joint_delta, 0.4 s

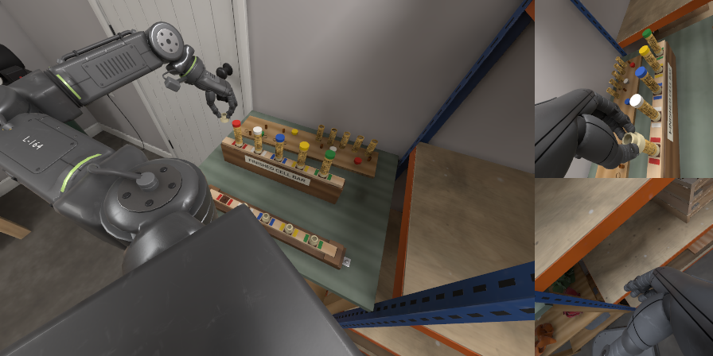R joints 111 126 -131 125 -76 57 -140, 263 -329 105, -14 87 -48, 76 -21 -62, 81, tips 13 -10 103, 18 89 104, 3 90 105, -11 90 102, -24 88 86. L joints 88 123 -83 110 115 -65 -41, 287 527 248, 0 2 -100, -91 41 1, 11, tips 12 -27 104, 20 -50 105, 5 -52 105, -8 -36 47, -18 -35 43. Torso joints 790. Base. Head 53 53. Camera 94 60 593, 36 49 -80, 80 -60 0

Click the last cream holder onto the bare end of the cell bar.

R501500498499500499499500 L533609369640524496304489t501490497i499506498m500504498r500500500l500500500 T501 B500500500
